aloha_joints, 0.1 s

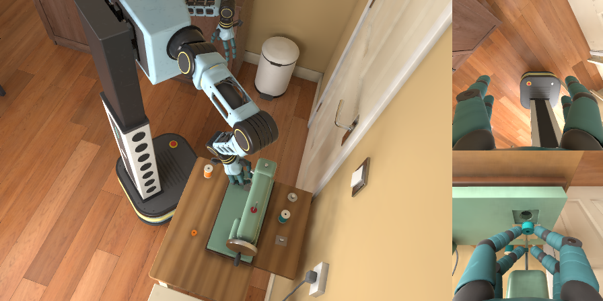R joints -17 94 -72 128 -21 -62 66, 154 -456 93, 34 -41 -85, 77 64 0, 16, tips 18 -15 131, 19 17 131, -19 12 130, -19 -12 130. L joints 23 21 -40 94 31 -98 129, 437 137 120, 0 0 -100, 0 -100 0, 112, tips 19 66 131, 19 -66 131, -19 -66 131, -19 66 131. Torso joints 790. Base. Camera -312 -855 1308, 33 38 -86, 83 -54 8
[0.396, 0.372, -0.705, 1.636, 0.535, -1.705, 2.255, 1.00, 0.019, 0.066, 0.131, 0.019, -0.066, 0.131, -0.019, -0.066, 0.131, -0.019, 0.066, 0.131, -0.300, 1.638, -1.253, 2.230, -0.370, -1.080, 1.154, 0.14, 0.018, -0.015, 0.131, 0.019, 0.017, 0.131, -0.019, 0.012, 0.130, -0.019, -0.012, 0.130, 0.790, 0.000, 0.000, 0.000]

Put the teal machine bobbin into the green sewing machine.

[0.396, 0.372, -0.705, 1.636, 0.535, -1.705, 2.255, 1.00, 0.019, 0.066, 0.131, 0.019, -0.066, 0.131, -0.019, -0.066, 0.131, -0.019, 0.066, 0.131, -0.301, 1.591, -1.251, 2.176, -0.378, -1.067, 1.147, 0.01, 0.018, -0.012, 0.130, 0.019, 0.011, 0.129, -0.019, 0.012, 0.130, -0.019, -0.012, 0.130, 0.790, 0.000, 0.000, 0.000]
